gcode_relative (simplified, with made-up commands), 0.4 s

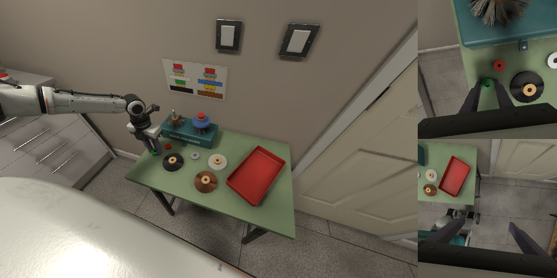R 320 -312 373, 0 0 -100, 0 -100 0, 128. L 424 423 14, 0 0 -100, 6 -100 0, 38. Base. Head 22 48. Camera 143 30 546, 62 25 -74, 38 -93 0

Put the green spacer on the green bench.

T2 G91 G1 X-0.1 Y-0.1 Z-0.5 A0.0 B0.0 C0.0 S61.0
